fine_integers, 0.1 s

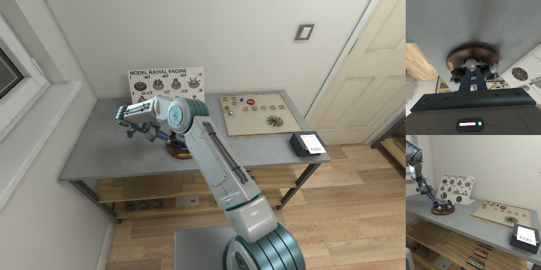R 614 275 89, 14 -59 -79, 98 20 2, 12. Base. Head -5 48. Camera 3 144 767, 67 -6 -74, -9 -100 0
61441,27497,8904,16265,19854,-5274,1205,0,0,0,-863,8367

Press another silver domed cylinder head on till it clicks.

61949,26556,12948,17732,19685,-4914,3656,3,0,-13,-853,8370
